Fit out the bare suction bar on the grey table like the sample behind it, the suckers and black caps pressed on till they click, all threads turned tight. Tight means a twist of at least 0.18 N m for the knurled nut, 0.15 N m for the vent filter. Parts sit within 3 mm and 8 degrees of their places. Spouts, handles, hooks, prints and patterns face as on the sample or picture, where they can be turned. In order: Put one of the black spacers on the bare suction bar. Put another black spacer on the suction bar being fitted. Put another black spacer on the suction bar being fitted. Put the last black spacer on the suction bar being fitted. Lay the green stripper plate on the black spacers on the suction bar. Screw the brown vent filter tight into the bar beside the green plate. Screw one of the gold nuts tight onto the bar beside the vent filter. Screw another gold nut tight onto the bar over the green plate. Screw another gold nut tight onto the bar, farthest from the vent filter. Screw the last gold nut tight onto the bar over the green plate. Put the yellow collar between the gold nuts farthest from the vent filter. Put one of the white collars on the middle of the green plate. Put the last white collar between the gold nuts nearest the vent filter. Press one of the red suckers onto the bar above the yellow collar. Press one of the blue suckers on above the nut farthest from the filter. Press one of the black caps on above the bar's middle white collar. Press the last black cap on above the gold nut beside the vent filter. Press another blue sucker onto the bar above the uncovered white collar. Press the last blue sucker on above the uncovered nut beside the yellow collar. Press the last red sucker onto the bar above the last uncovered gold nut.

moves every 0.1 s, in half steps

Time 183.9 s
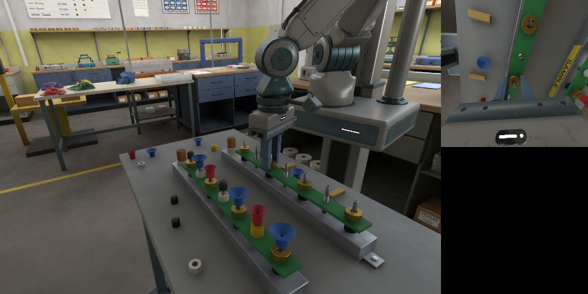C524 R524568377500600500424500435025e589451391

R498504508501628503500e537540467
R498504508501620503500e533540470
R498504508501580503500e522528480
Re509514491
hold
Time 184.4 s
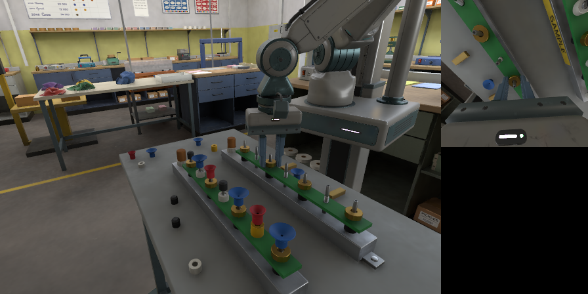C524 R524568377500600500400500498025e595458385

R498504508502502501500
hold
hold
R499500502500500500500
hold
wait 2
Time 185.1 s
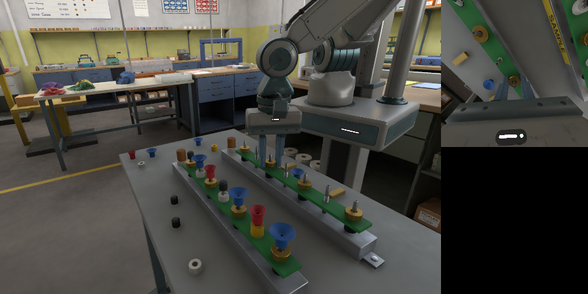C524 R524568377500600499400500499025e595458385

R500500500
hold
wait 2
R500500500500500500510
R500500500500500500508
hold
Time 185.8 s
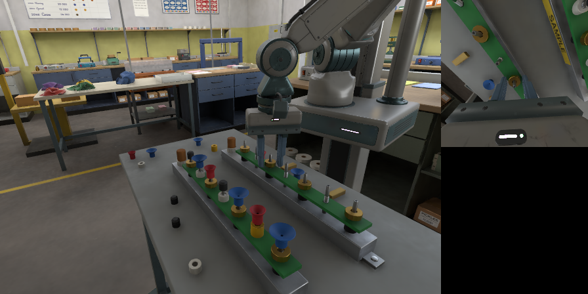C524 R524568377500600500400500499033e595458385

hold
hold
R498500504502470501500
R496502507502422501500
R499502506501388498500e468468524
R498502504501376498500
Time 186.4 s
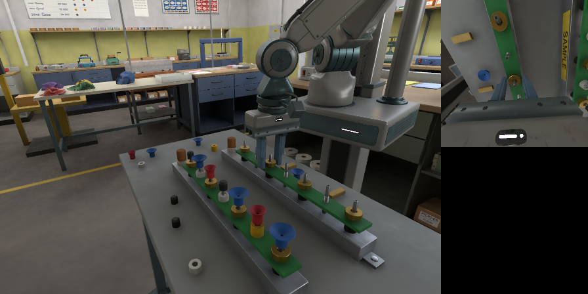C524 R524568378500600500410500455033e592454388

R500500500501376498500
R501498498501376498500e464468531
R500498500501376498500
R500500500501374498500
R500500500501376498500e464476531
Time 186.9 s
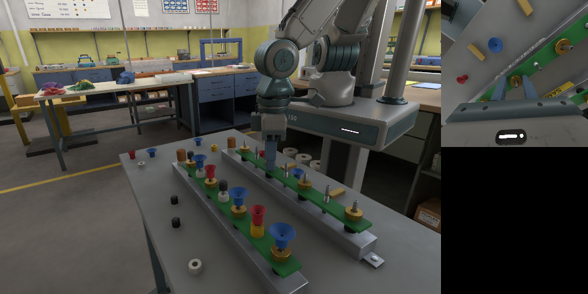C524 R524568378500600500499500400033e582446396

R500498500501376498500
R502498501501376498500
R500498500500376500500e465480529
R498500499500376500500
R501500498501376498500
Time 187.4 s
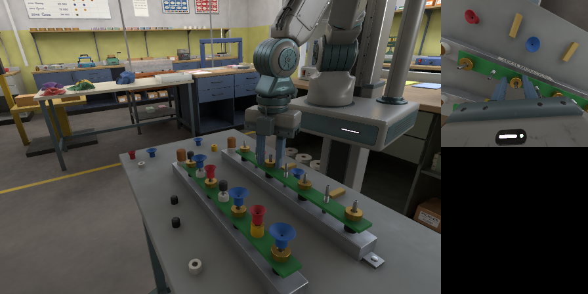C524 R524568378499600500582501443033e573441404

R499498497501376498500
R500498500501376498500e468490526
R501498498500376500500
R503500499500376500500
R500500500500376500500
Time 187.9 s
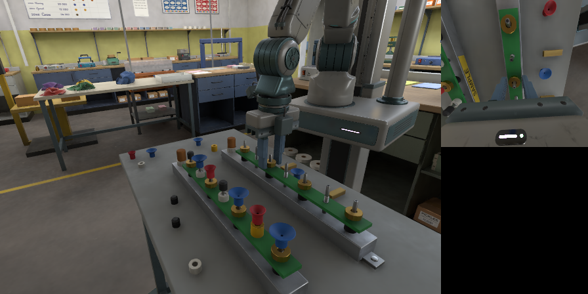C524 R524568378499600500582500557033e564438411

R500500500501378498500e467496526
R500500500501378498500
R500500500500376500500
R500500500498406499500
R500500500498456499488
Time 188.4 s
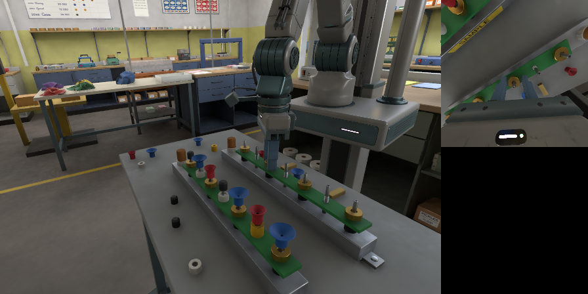C524 R523568378500600500495500600033e555438418

R500500500500522500500e511500492
R501500503500580500500
R501500503500616500500
R501500503500626500500
R501500503500628500500e539506468
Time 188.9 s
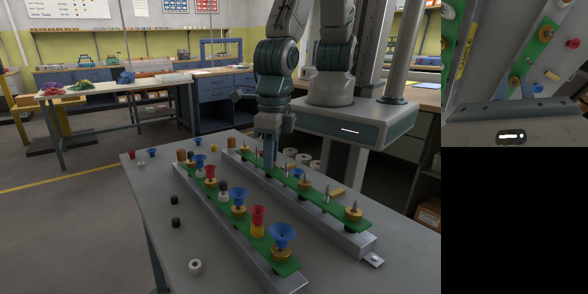C524 R524568378500600500555501584025e560438414

R500500504500628500500
R498500504500628500500
R498500504500628500500
R498500504500628500500
R498500504500628500500e541514465
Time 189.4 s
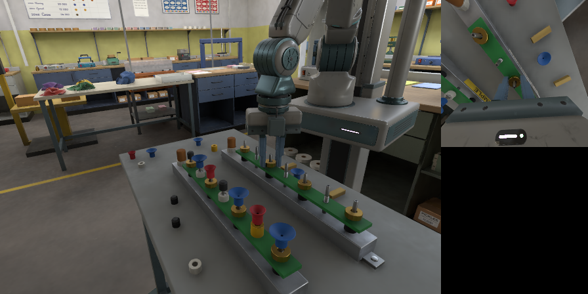C524 R524568378500600500599500488025e569440407

R498500504502628501500
R497500505502628501500
R497500505502628501500
R496500507501628503500
R496500507501628503500e542526466
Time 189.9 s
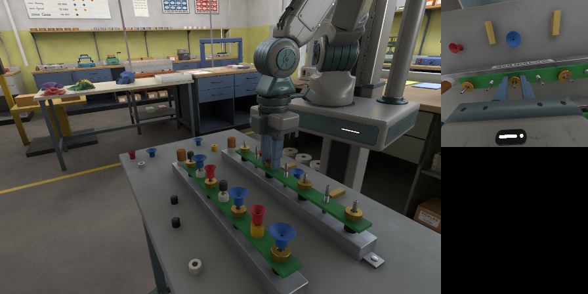C524 R524568377500600500534500406025e579444399

R496502507501630503500e543530464
R495500509501630503500e543534464
R495500509501628503500e541534465
R495500509501628503500e538536466
R495500509501628503500e537538467
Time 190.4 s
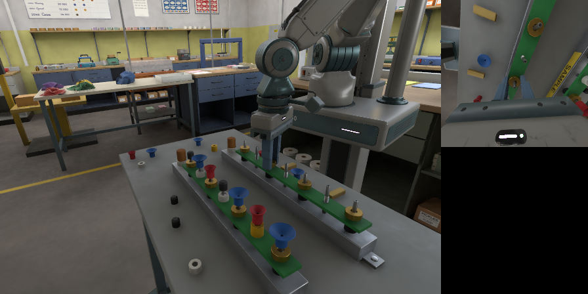C524 R524568377500600499430500428025e589451390

R495500509501628503500e537542467
R495500509501628503500e536542469
R495500509502598501500e525534477
R495500509502550501500
hold
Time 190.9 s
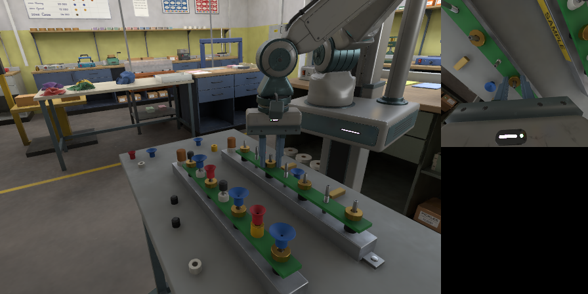C524 R524568377501600499400501508025e596459385

hold
R499500502500500500500
hold
hold
hold
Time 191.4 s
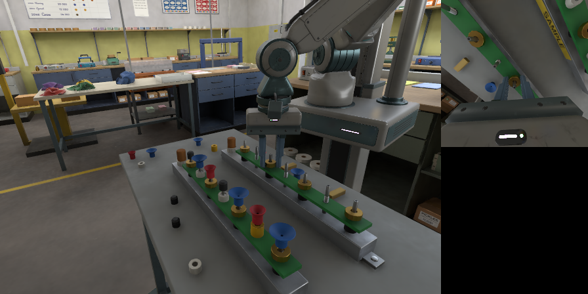C524 R524568377501600499400501509025e596459385

hold
R500500500
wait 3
R500500500500500500510
R500500500500500500509
hold
hold
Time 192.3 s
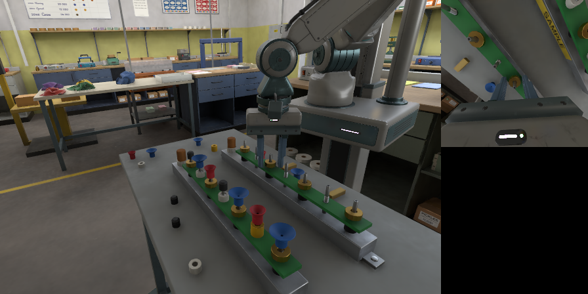C524 R524568377501600499400501509034e596459385

R499500502502486501500
R497500505502440501500
R495500509502398501500
R496500507501376498500e468464526
R499500502501374498500e468468526
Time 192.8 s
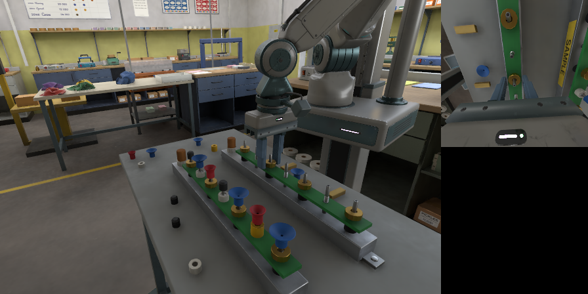C524 R524568378500600500418500442034e591454388

R501500498501374498500
R500498500500374500500
R499498502500372500500
R500500500501372498500e465474529
R500500500501374498500
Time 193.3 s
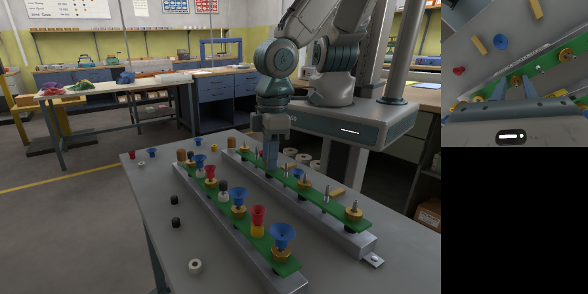C524 R524568378500600500516500401034e582446397

R501500498501374498500
R500498500501374498500
R500500500500374500500e465484529
R501500498500374500500
R503500499501372498500
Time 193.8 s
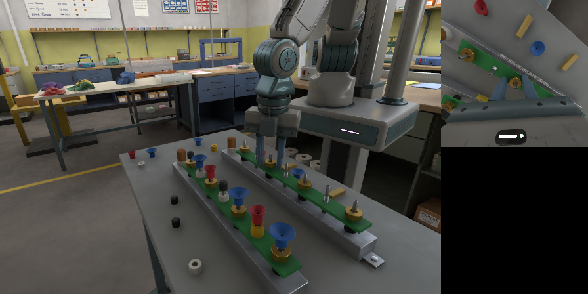C524 R524568378500600500595500470034e572441404

R500498500501372498500
R500500500500374500500
R501500498500374500500e469492525
R501500498500374500500
R500500500500374500500
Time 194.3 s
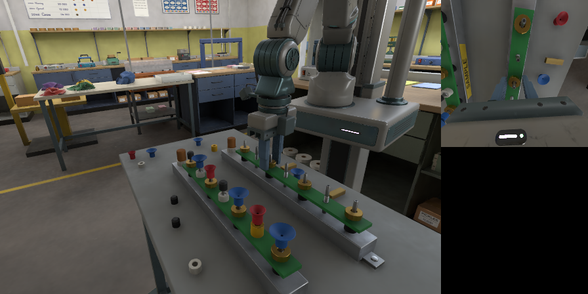C524 R524568378500600500569500573034e563439411

R500500500500374500500
R500500500500374500500e468498524
R501498498500390500500
R500498500500434500500
R500500500500492500487
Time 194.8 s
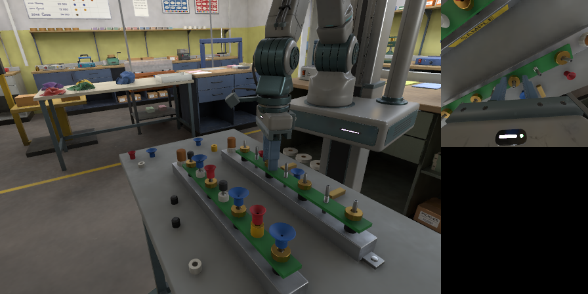C524 R523568378499600500491500600034e556438417

R500502500501558498500
R502502501500604500500
R501502503500624500500e537504472
R501502503500628500500
R501502503500628500500
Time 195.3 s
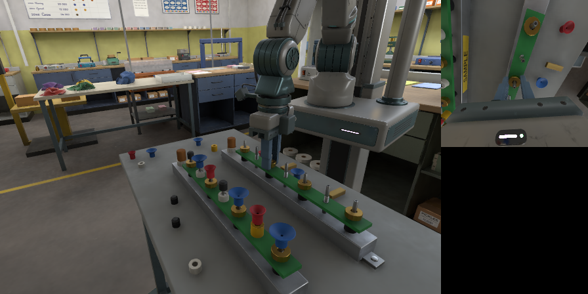C524 R524568378500600500574500567025e562438413

R498502504500628500500
R498502504500628500500e537508467
R498502504500628500500
R498502504502628501500
R497502505502628501500
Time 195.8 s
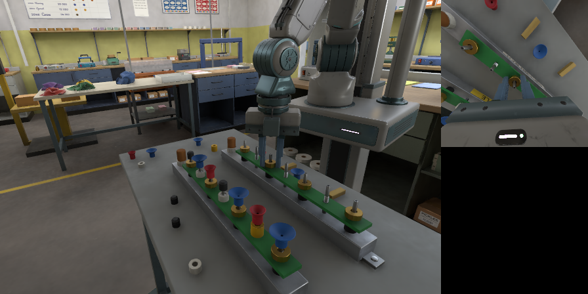C524 R524568378500600500593500464025e571441405

R497502505501628503500
R497502505501628503500e542520466
R496502507501628503500
R496502507502628501500
R496502507502628501500e542530463
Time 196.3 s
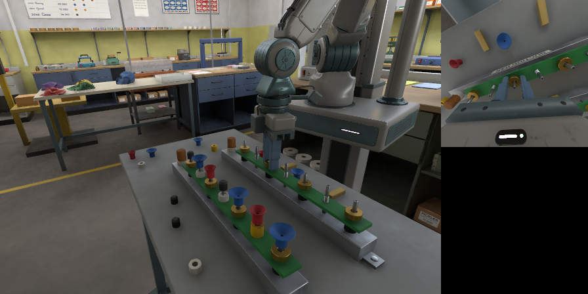C524 R524568377501600500509500400025e580445398

R496502507501628503500e544532462
R495502509501628503500e544534462
R495502509501628503500
R495502509501628503500
R495502509501630503500
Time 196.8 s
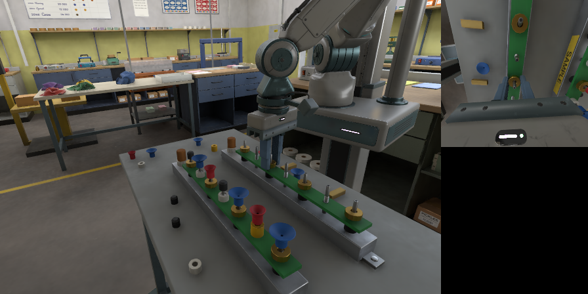C524 R524568377500600499415500448025e590453389

R494502511502630501500e537544467
R494502511502614501500
R495502509504568502500
R495502509504526502500
hold
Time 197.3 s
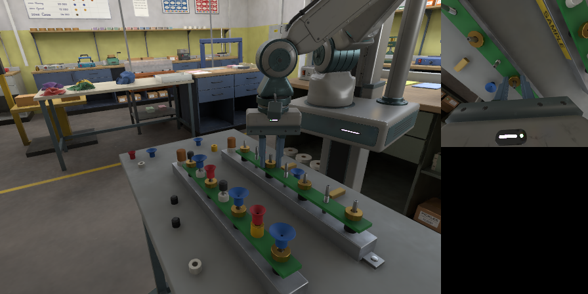C524 R524568377501600499400501509025e596460385

hold
R499500502500500500500
hold
hold
hold
R500500500
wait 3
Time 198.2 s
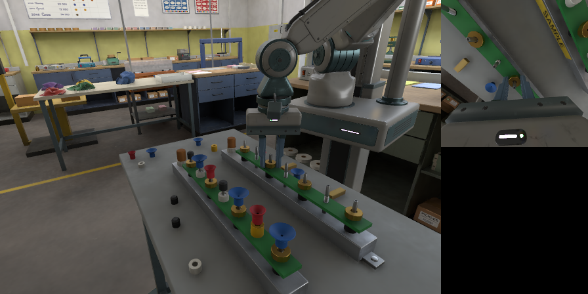C524 R524568377501600499400501510025e596460385

R500500500500500500510
R500500500500500500509
R499500502500496500500
R497500505502460501500
R496502507502414501500
